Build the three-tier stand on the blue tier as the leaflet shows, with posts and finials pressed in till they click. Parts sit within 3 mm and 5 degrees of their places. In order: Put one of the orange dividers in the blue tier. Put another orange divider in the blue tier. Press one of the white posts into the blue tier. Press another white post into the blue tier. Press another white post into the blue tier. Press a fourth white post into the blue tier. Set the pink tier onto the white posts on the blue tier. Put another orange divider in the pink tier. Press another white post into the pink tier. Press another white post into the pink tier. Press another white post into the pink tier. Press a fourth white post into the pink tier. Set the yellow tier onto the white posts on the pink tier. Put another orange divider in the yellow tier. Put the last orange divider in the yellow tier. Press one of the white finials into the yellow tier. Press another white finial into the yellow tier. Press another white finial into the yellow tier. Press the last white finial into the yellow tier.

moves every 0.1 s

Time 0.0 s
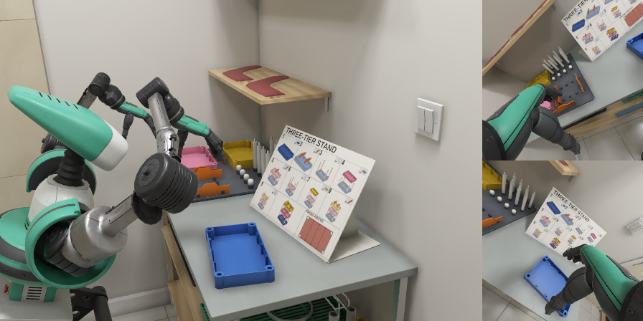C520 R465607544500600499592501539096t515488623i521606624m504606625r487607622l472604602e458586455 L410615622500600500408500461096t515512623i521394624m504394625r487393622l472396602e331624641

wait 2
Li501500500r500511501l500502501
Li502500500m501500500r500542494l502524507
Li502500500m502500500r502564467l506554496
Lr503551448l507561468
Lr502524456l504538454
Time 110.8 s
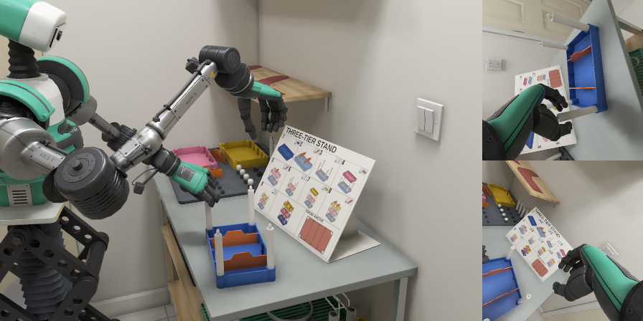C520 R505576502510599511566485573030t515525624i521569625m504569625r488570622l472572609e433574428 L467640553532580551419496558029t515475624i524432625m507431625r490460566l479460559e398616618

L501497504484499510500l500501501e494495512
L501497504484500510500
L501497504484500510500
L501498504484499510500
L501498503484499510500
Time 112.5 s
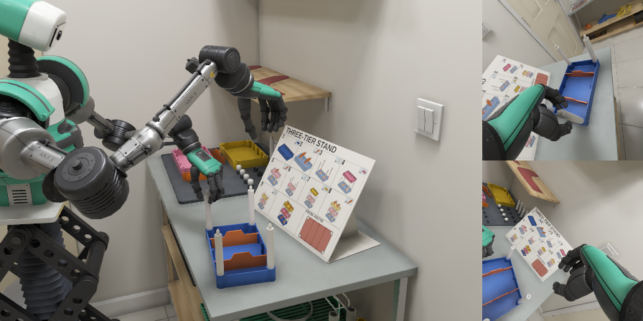C520 R505576502510599511566485573030t515525624i521569625m504569625r488570622l472572609e433573428 L467639554500600500419500558027t515474624i524432625m507432625r490460566l478461560e390613627

Li500503500m500505500
Lt500496500i500503500m500505500
Lt500496500i500503500m500505500
Lt500496500i500503500m500505500
Lt500501500i500503501m500501500
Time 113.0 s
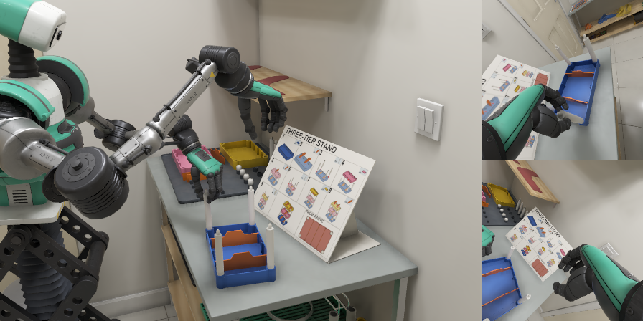C520 R505576502510599511566485573030t515525624i521569625m504569625r488570622l472572609e433573428 L467639554500600500419500558015t515469625i524437625m507440626r490460566l478461560e390613627

Lt500501500i500503501
Li500504500m500499499
Li500506500
Li500506500
Li500506500
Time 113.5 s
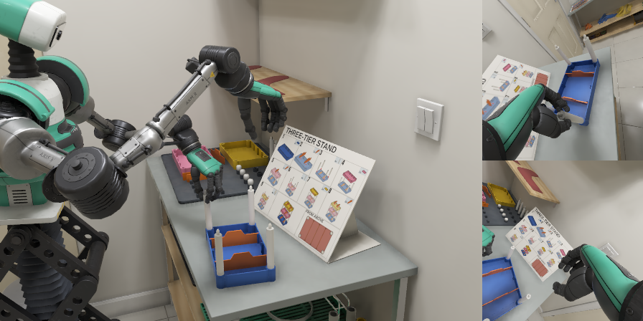C520 R505576502510599511566485573030t515525624i521569625m504569625r488570622l472572609e433573428 L467639554500600500419500558014t515470625i524443626m507439625r490460566l478461560e390613627

Lt500497499i500502499
Lt501492498i499503498m500502499r500500499l500500499
Lr500500497l501500497
hold
Lt501493499i499504499m499502500r500500497
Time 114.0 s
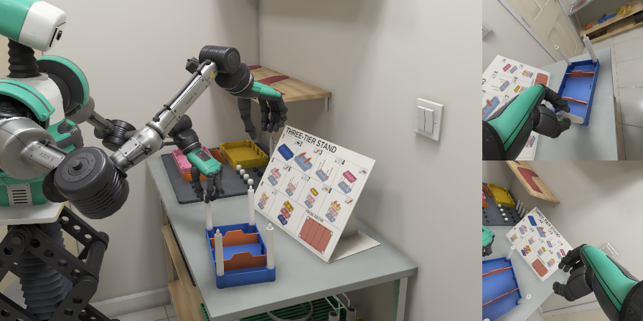C520 R505576502510599511566485573030t515525624i521569625m504569625r488570622l472572609e433573428 L467639554500600500419500558011t515468624i524444625m507439624r490460564l479461557e390613627

Lt501492498i499505498m499503499r500500497l501500498
Li499506498l501500498
Lt501492498i499507498m500504499r500500497l500500498
Lr500500497l500500498
Lt501496499i499502499m500502499r500500499l500500499
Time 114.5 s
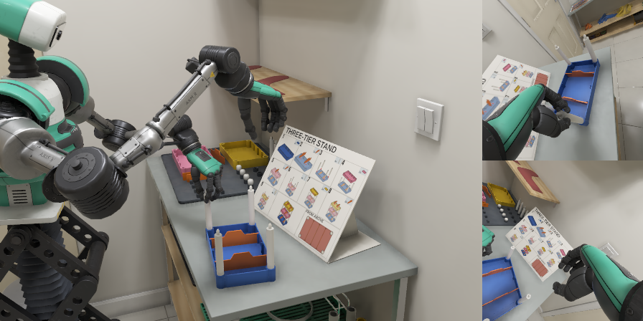C520 R505576502510599511566485573030t515525624i521569625m504569625r488570622l472572609e433573428 L467639554500600500419500558010t515467624i524446625m506440625r490460560l479461554e390613627

Lt500499500i500499500m500500499r500500502l500500501
Lt500501500i500498500m500499500r500500502
Lt500502500i500498500m500498500
Lt500502500i500497500m500497500
Lt500503500i500497500m500497500l501500500
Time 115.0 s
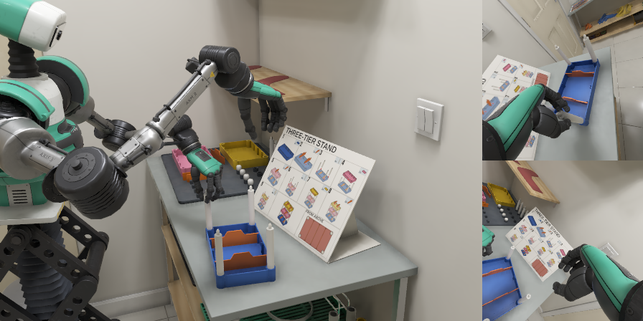C520 R505576502510599511566485573030t515525624i521569625m504569625r488570622l472572609e433573428 L467639554500600500419500558014t514469624i524443625m506438625r491460561l479461555e390613627

Lt500504500i500491500m500496500r500500502l501500502
Lt500503500m500498500r500499503l500500502
Lt501501500i499494500r500499504l500500503
Lm500499500r500500502
Lr499500502l500500502
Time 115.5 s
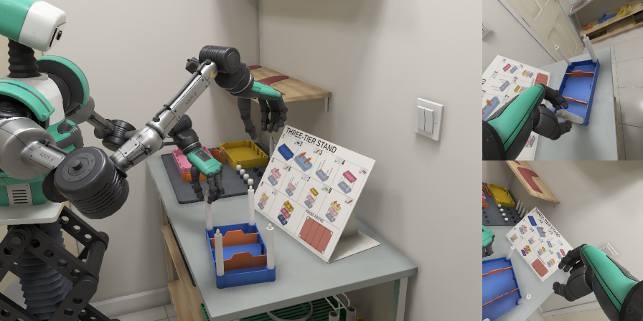C520 R505576502510599511566485573030t515525624i521569625m504569625r488570622l472572609e433573428 L467639554500600500419500558024t515473624i524434625m506434625r490460565l479461559e390613627

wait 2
L500500501
hold
L501500501
L501500501
hold
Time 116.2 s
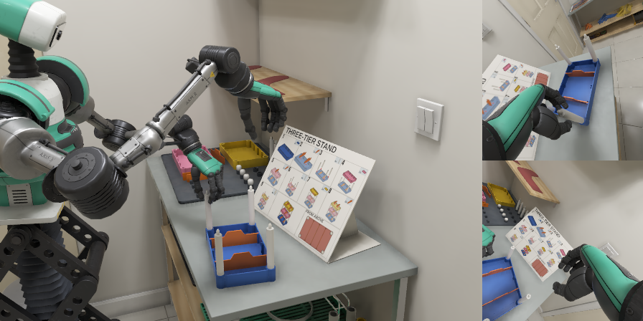C520 R505576502510599511566485573030t515525624i521569625m504569625r488570622l472572609e433573428 L467639555500600500419500558024t515473624i524434625m506433625r490460566l478461559e390613627

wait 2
Lt500495500i500505500m500504500
hold
Lt500495500i500505500m500504501
Lt500496500i500506500m500504500
Lt500496500i500506500m500505500
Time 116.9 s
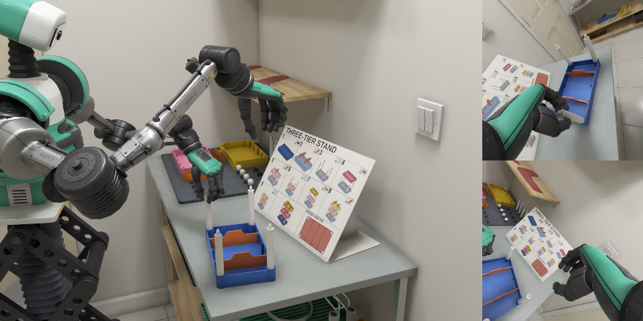C520 R505576502510599511566485573030t515525624i521569625m504569625r488570622l472572609e433573428 L467639555500600500419500558014t515468625i524439626m506438625r490460566l478461559e390613627

Lt500501500i500501500m500505500
Lm500502500
Lt501493498i499504499m500501499
Lt501487496i499507498m500502498r500500497l501500497
Lt501489497i499506498
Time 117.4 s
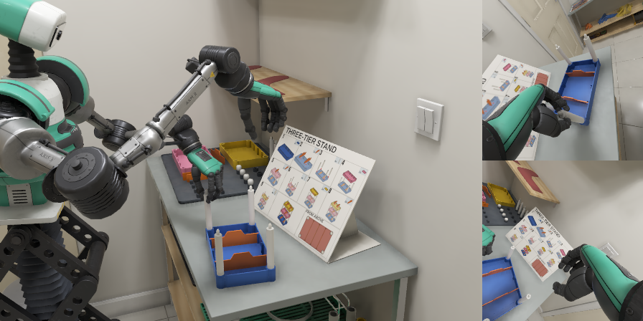C520 R505576502510599511566485573030t515525624i521569625m504569625r488570622l472572609e433573428 L467639555500600500419500558011t515467624i524441626m506440625r490460565l479461559e390613627

Lt501489497i499506498m500503498
Lm500504498r500500497l501500497
hold
Li499507498r500500497
Lr500499497l500500498
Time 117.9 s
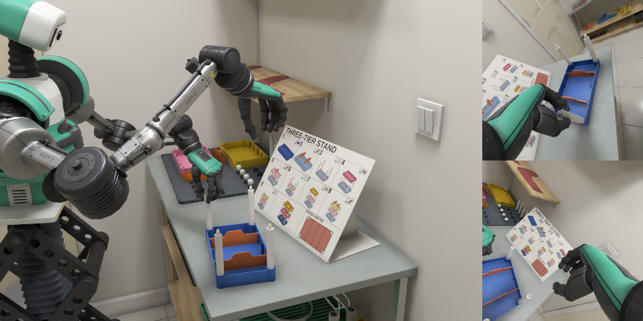C520 R505576502510599511566485573030t515525624i521569625m504569625r488570622l472572609e433573428 L467639555500600500419500558011t515466624i524441626m506440625r490460561l479461555e390613627

L500500500t502486496i498509497m500506498l500500498
L500501500t502485496r500499497l500499498
L500504500r500499498
L499506500t502485495i498509497l500499499
L499509500t503483494i498510496m499507497r500499499l500499499
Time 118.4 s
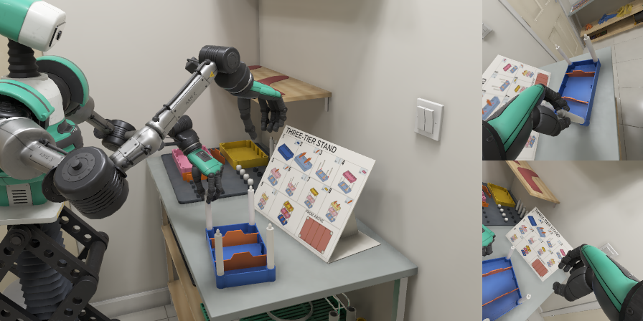C520 R505576502510599511566485573030t515525624i521569625m504569625r488570622l472572609e433573428 L468639555500600500419500558010t515466624i524442626m506441625r490459557l479460552e390613627

L499511501t503481493i498511496m499508496r500499499
L500512501t503480493i498512496m499509496l500499499
L500513502r499499499
Li497511496m500508497
Li497510496
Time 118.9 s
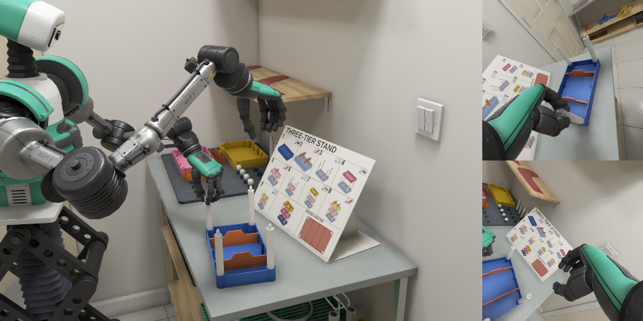C520 R505576501510599511566485573030t515525624i521569625m504569625r488570622l472572609e433573428 L468641554501600499419501558008t515465624i525443626m505441624r490458556l478458551e390614627

L500508502
L500502502
L500497502
L500495501
L500493501
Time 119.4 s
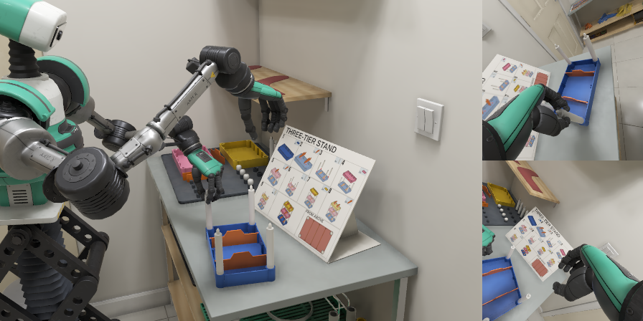C520 R505576502510599511566485573030t515525624i521569625m504569625r488570622l472572609e433574428 L468640555499600500419500558008t515465624i525442626m505440625r489458556l478458551e390613627

L499493500
L499495500
hold
L500498500
hold
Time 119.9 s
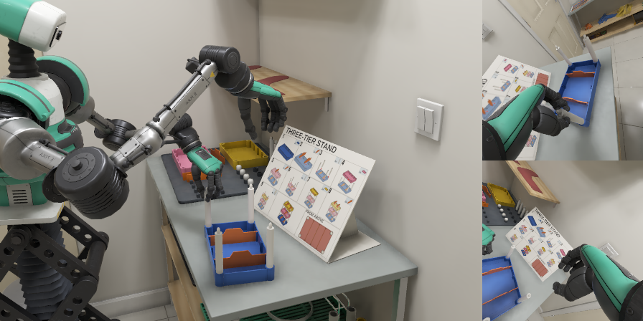C520 R505576502510599511566485573030t515525624i521569625m504569625r488570622l472572609e433573428 L467638555500600500419500558008t515465624i525442626m505440625r489458556l478458551e391613627

hold
hold
L500502500t501490497i499506498m500505498
L500505500t500501500i500501500m500501500
L500505500i500499500m500499500
Lt500501500i500498500m500498500
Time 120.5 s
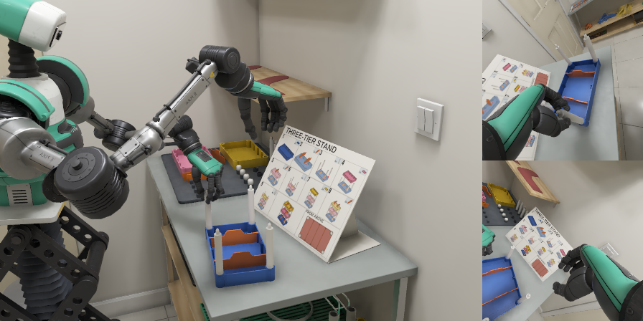C520 R505576502510599511566485573030t515525624i521569625m504569625r488570622l472572609e433573428 L468640555500600500419500558012t514467624i525441626m505439625r489458556l478458551e390613627

Lt500501500i500497500m500497500
Lt500502500i500497500m500497500
Lt500508500i499491500m500492500r500500503l500501503
L499498500t501509500i499491500m501492500r500501504
L499494500t501504500i499495500m501497500r500502507l501502506
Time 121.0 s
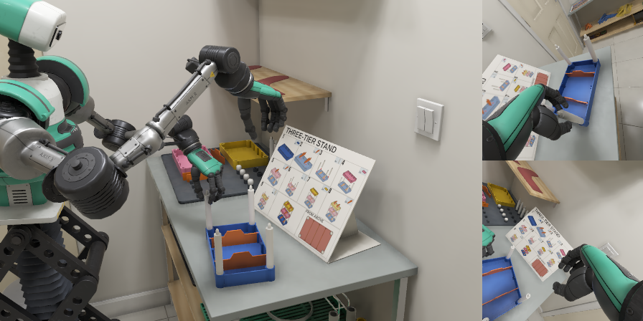C520 R505576502510599511566485573030t515525624i521569625m504569625r488570622l472572609e433573428 L467639555500600500419500558029t515475625i524432626m506431625r490458559l478459553e390613627

L499486500t500499500i499501500m501502500l501501504
L500478500t500497500r500500504l500500503
L499472506500499499500r500500502l500500502
L496469514500498498500r500500502
L492472527500495497500
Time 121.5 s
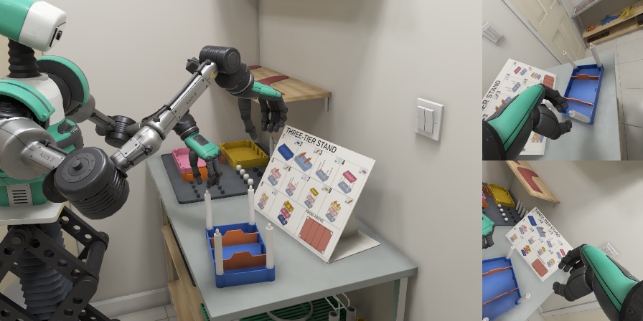C520 R505576501510599511566485573030t515525624i521569625m504569625r488570622l472572609e433573428 L466627559502600500418502557024t515473625i523434626m507434625r490459565l478460558e392610629

L488476540499493496500r500500502l501500501
L485482549499492495500
L484486553499491495500
L485491553499491495500
L486496551499491495500e447456534
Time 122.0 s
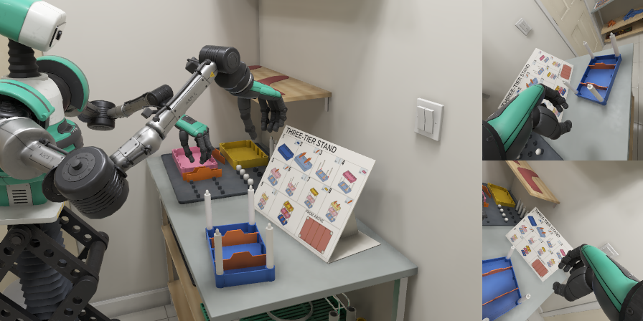C520 R505576502510599511566485574030t515525624i521569625m504569625r488570622l472572609e433573428 L459619584511599499411511543024t515473625i523434626m507434625r490459566l479460559e372599645

L487499546500492495500e451444530
L490499534500495496500e465443521
L493499523500497497500e476463510
L494500519500497498500
L493501520500496499500
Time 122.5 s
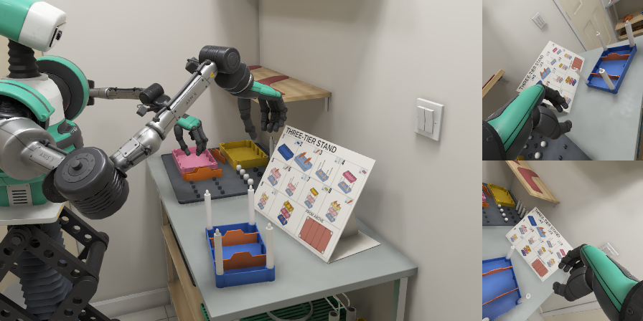C520 R505576501510599511566485573030t515525624i521569625m504569625r488570622l472572609e433574428 L455619598517598499408517536024t515473625i523434626m507434625r490459566l479460559e354579654

L493501523500496498500
L489501533500494497500
L485501546499492496500
L482501555499491495500
L481501557500490494500
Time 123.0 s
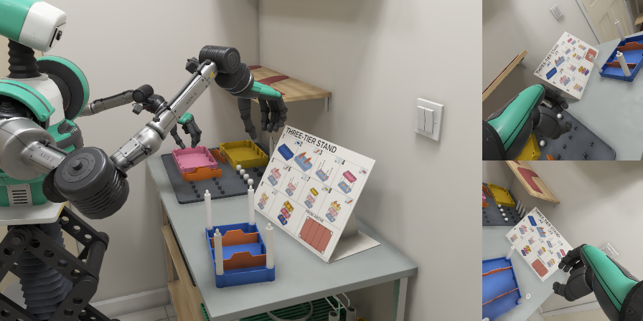C520 R505576502510599511566485573030t515525624i521569625m504569625r488570622l472572609e433574428 L449619619525597500406524524024t515473625i523434626m507434625r490459566l479460559e336597643

L482501557500490494500e467516473
L483501556500490494500e474511477
L483501556499491495500e480509480
L483501555499491494500e485509482
L483501555499491494500
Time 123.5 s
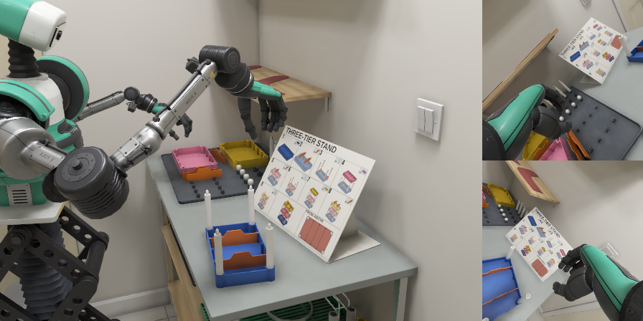C520 R505576502510599511566485573030t515525624i521569625m504569625r488570622l472572609e433573428 L441619645534594503406534510024t515473625i523434626m507434625r490459566l479460559e323603630

L483501555499490494500
L483500555499490494500
L483501554499490494500
L484506552499491494500
L485511549500492495500
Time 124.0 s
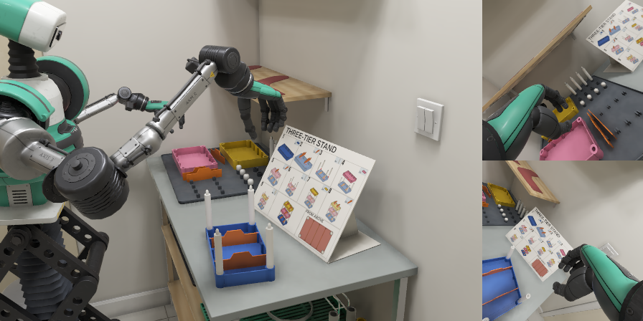C520 R505576502510599511566485573030t515525624i521569625m504569625r488570622l472572609e433574428 L432620676544589508411545492024t515473625i523434626m507434625r490459566l479460559e322608626

L487524542500492495500e505508496
L489535536500493496500
L490544532500494496500
L491547530500495496500
L492548528499495497500
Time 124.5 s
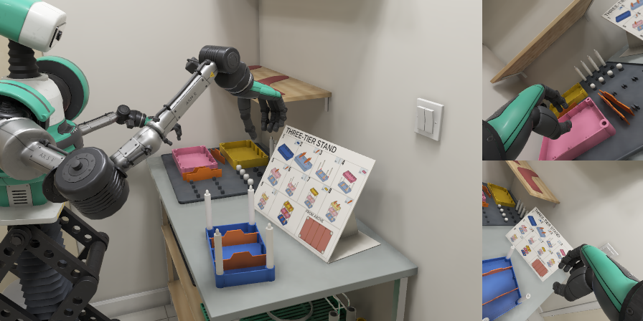C520 R505576502510599511566485573030t515525624i521569625m504569625r488570622l472572609e433574428 L427640694550586512416551482024t515473625i523434626m507434625r490459566l479460559e327614623

L492545527499495497500
L493536521500496498500
L495525515500497498500
L498513507
hold
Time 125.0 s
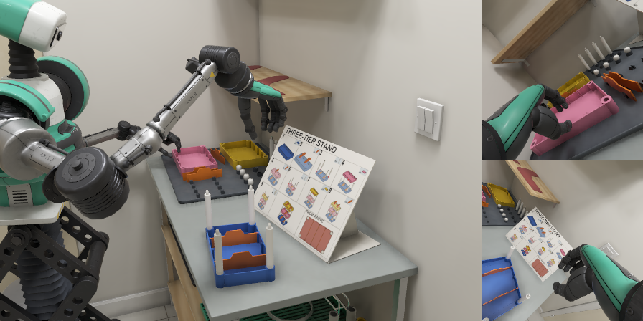C520 R505576502510599511566485573030t515525624i521569625m504569625r488570622l472572609e433574428 L425654703552584514419554478024t515473625i523434626m507434625r490459566l479460559e336619622

L500500500
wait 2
L501502501501499501500
L502506501
L502512501
L502517501
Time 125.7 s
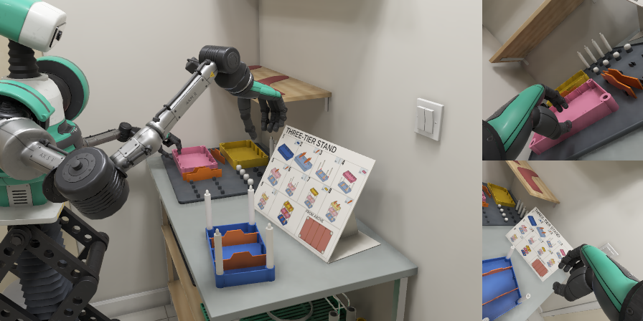C520 R505576502510599511566485573030t515525624i521569625m504569625r488570622l472572609e433574428 L425656703551585515418553477024t515473625i523434626m507434625r490459566l479460559e337620622

L501520501
L501519500
L500515500
L500510500
L500505499
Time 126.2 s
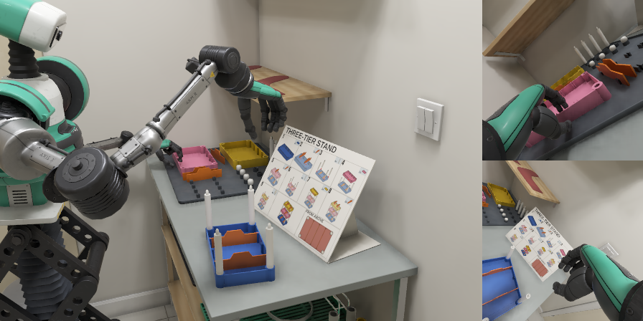C520 R505576502510599511566485573030t515525624i521569625m504569625r488570622l472572609e433574428 L426665704551585515418553477024t515473625i523434626m507434625r490459566l479460559e342622621

L500502499
L500500500500500501500
hold
hold
hold
Lt500494500i500506500m500505500
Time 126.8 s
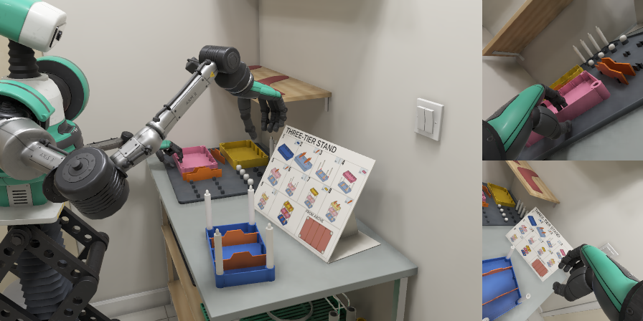C520 R505576502510599511566485573030t515525624i521569625m504569625r488570622l472572609e433574428 L426665704550585515418552477024t515473625i523434626m507434625r490459566l479460559e342622621

hold
Li500507500m500505500
Lt500495500i500507499m500505500
Lt500495500i500505499m500505500
Lt500495500i500501499m500505500
